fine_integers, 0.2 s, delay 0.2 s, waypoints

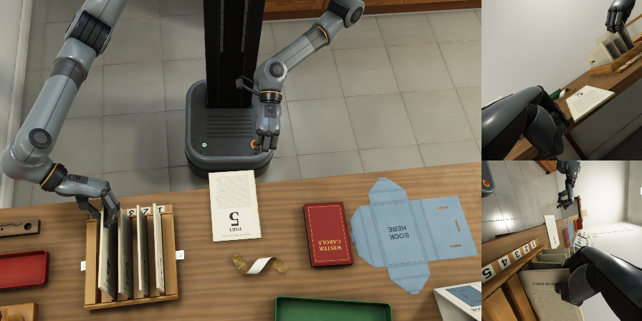R 711 -335 1006, 62 19 -76, -24 97 5, 0, tips 18 42 121, 25 59 124, 6 58 124, -13 57 121. L 488 54 902, 50 -10 -86, -86 0 -51, 0, tips 23 -43 81, 23 -46 124, 6 -44 75, -13 -40 67. Base. Camera 1006 -71 1975, -41 6 -91, 3 100 5
71105,-33467,100630,-2769,24233,1706,0,1820,4250,12110,2456,5872,12426,560,5782,12423,-1345,5689,12118,48841,5440,90234,-19265,19884,-6308,0,2331,-4296,8085,2342,-4639,12353,560,-4392,7504,-1311,-4038,6705,0,0,0

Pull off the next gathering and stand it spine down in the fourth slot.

71087,-33437,100089,-2808,24188,1594,0,2266,7044,10513,2253,3827,11500,560,4804,11977,-1351,5253,11897,48848,5511,90134,-19266,19883,-6310,0,2402,-4314,8020,2324,-4733,12376,560,-4364,7514,-1314,-3997,6727,0,0,0
